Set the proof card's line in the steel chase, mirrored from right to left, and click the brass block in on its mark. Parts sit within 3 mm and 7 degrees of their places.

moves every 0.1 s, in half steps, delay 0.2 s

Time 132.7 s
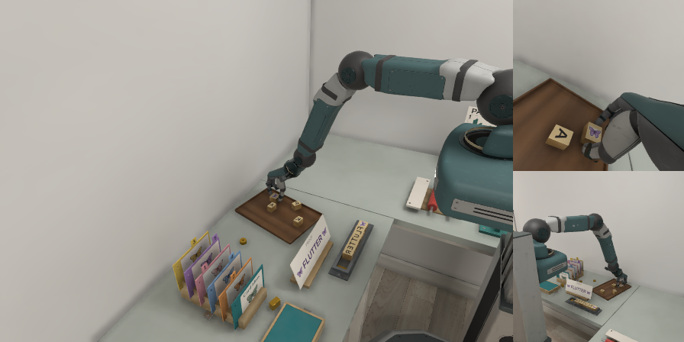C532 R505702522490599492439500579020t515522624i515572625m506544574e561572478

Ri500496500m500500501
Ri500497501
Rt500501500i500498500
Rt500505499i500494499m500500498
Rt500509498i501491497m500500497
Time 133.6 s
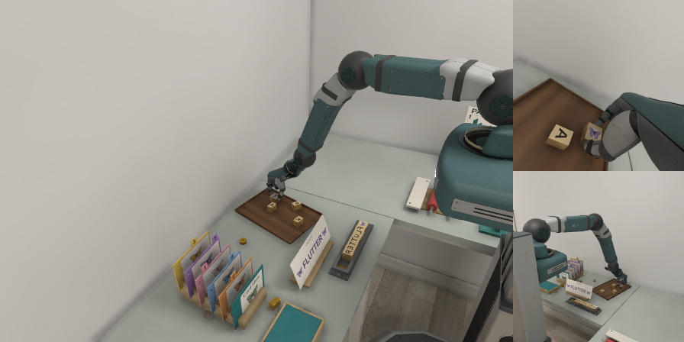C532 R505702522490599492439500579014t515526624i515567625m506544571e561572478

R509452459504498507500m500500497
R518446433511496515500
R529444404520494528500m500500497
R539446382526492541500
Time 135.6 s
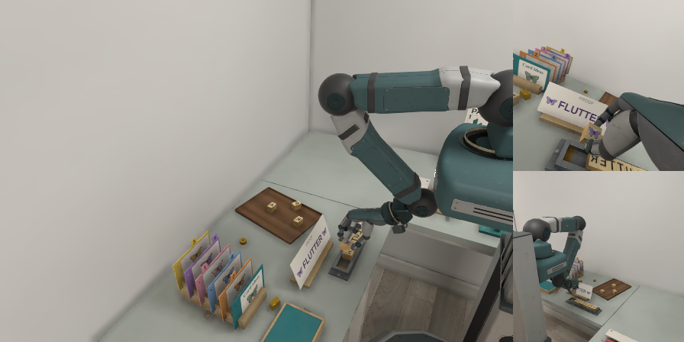C532 R555687439462592487427479565014t516526624i516567625m506545563e544577451

R500508500
hold
hold
hold
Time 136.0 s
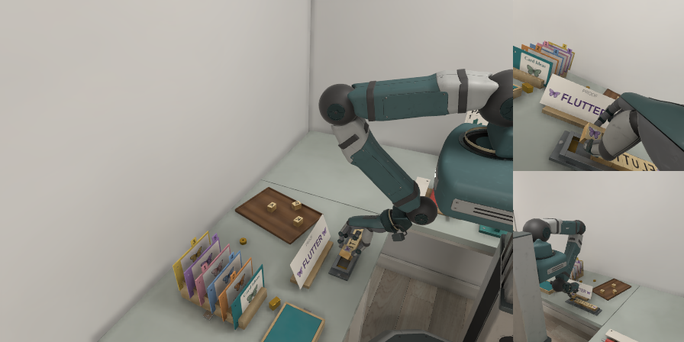C532 R555692439462592487427479565014t516526624i516567625m506545563e544584451

hold
R500516500501500499500
R500530500
R500528500
R500518500500500500500
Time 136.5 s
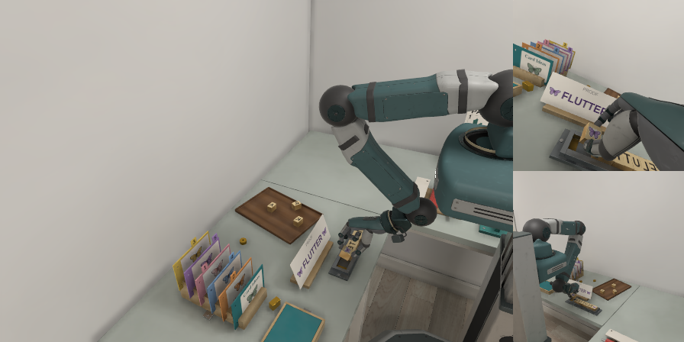C532 R555695439463592487426479564014t516526624i516567625m506545563e544586451

R501512499499500499500
R503508500
R503504500497500494500
R501502499498500491500
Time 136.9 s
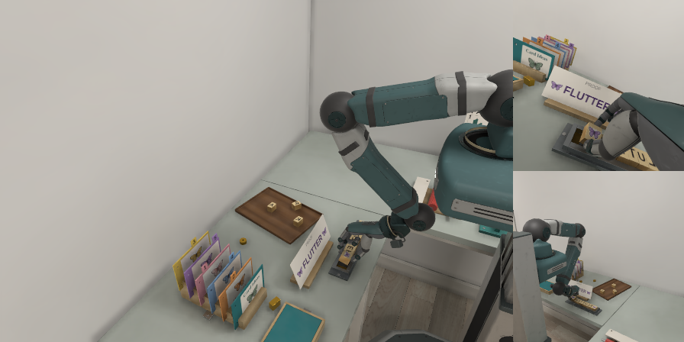C532 R555698439463592487426480565014t516526624i516567625m506545563e545588451

R499500499494500487500
R497502500492500483500
R496506501493500480500
R494510503494500481500
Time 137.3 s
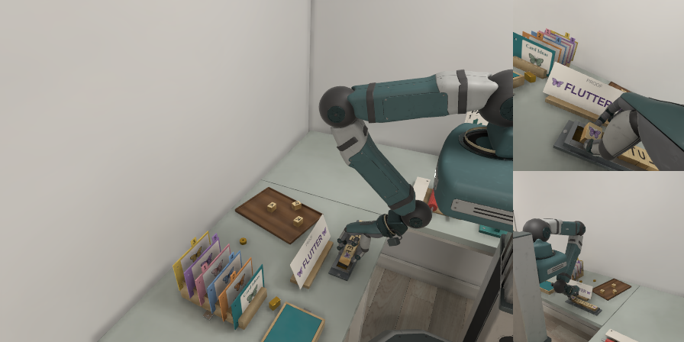C532 R555699439472594483425489565014t516527624i516568625m506545563e544583451

R494512503494500484500
R494510505495500486500
R498506507496500490500
R501504507500500494500
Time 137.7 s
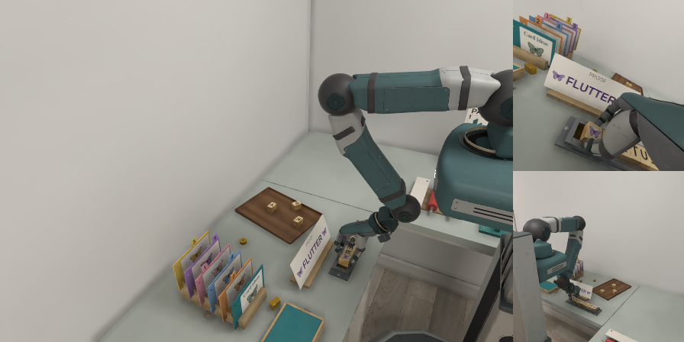C532 R554701439483596479424501566014t516528624i515568625m506545563e544576451

R503502506
hold
R501502501
Rt498509497
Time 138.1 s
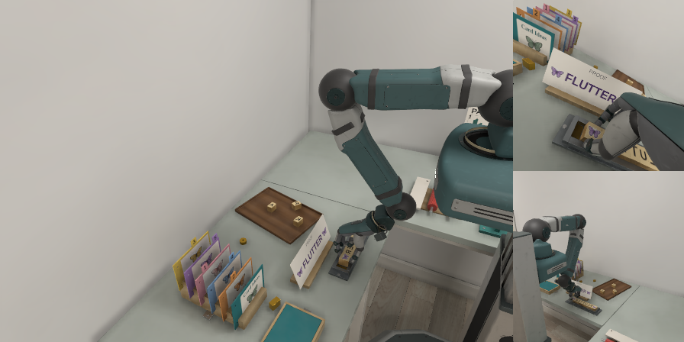C532 R555701440486597479425503566014t517527624i516568625m506545563e544575452

hold
Rt499507498i501492498
Rt500503500i500498500
R503498500t501499500i500502500
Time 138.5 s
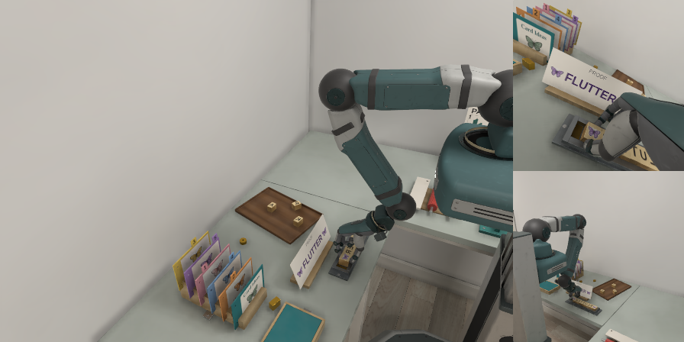C532 R555701440486597479424503566015t516526624i516567625m506545563e544575452

Rt501498500i500504500
R500496500t500495500i500505500
R500486500t499493500i499506500m500499505
R500478494500498500500t499495500i500503500m500498507
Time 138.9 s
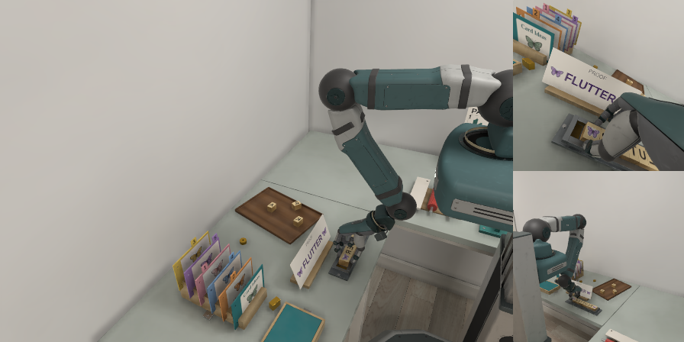C532 R555701440486597479425503566019t517524624i516571625m506545563e544575452

R507482466500488500500i500501500m500499507
R516490440500478500500m500500506
R511500447500482500500t499500500
R501510472499490501500m500500503
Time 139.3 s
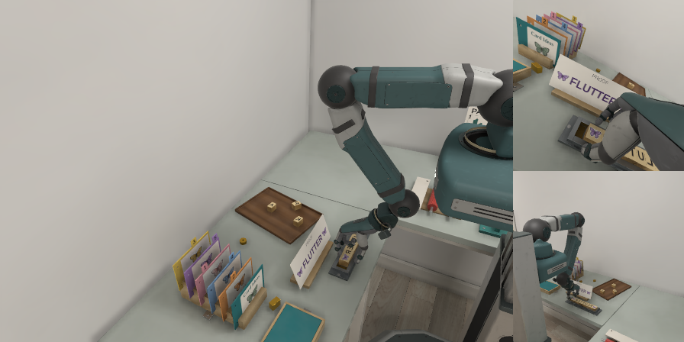C532 R556698436487597479421503561025t516519624i516574625m506543570e543572450

R498518491
R500520500
R503512506500502500500
R505504509500504500500
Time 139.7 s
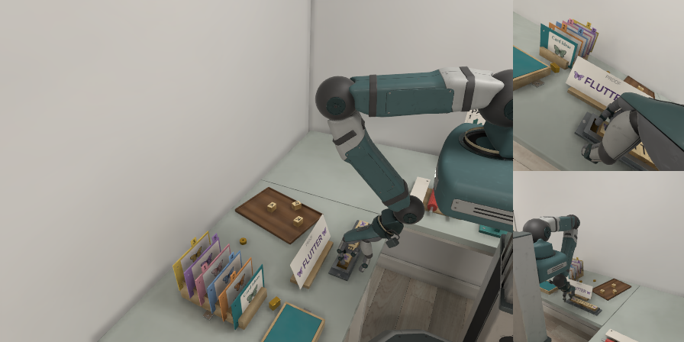C532 R557701431488597477417503556025t515519624i516574625m506543574e541577442

hold
hold
Ri499501500
hold
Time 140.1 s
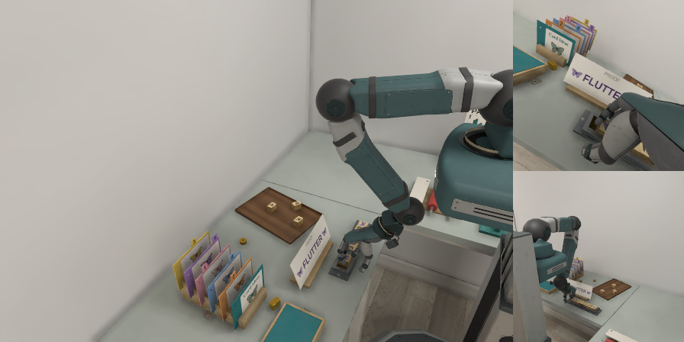C532 R557701432488597478418503557025t515519624i516574625m506543574e541578443

hold
R499494499
R496484496500496500500
R485458495506490500500
R471432494512480505500
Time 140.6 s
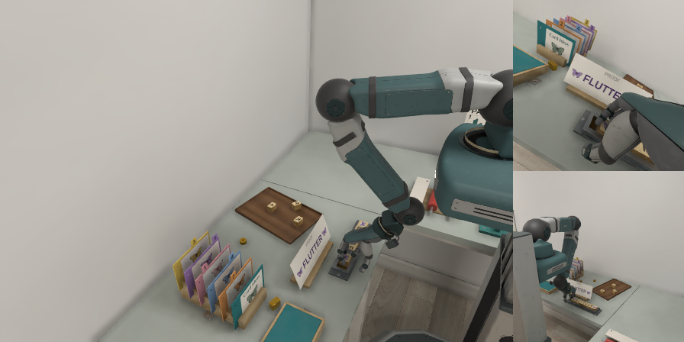C532 R557701431488597478418503557025t515519624i515575625m506543574e541577443

R450424486526466525500
R432428475539454546500
R421436469549450558500
R417442465554452559500
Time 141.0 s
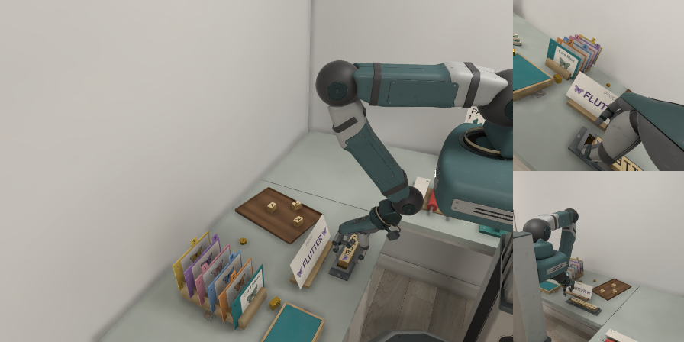C532 R549687430480597488409486540025t515519624i515575625m506543574e539566436

R410448457555452540500
R399450448555452513500
R390456441557452489500
R391470436557450473500
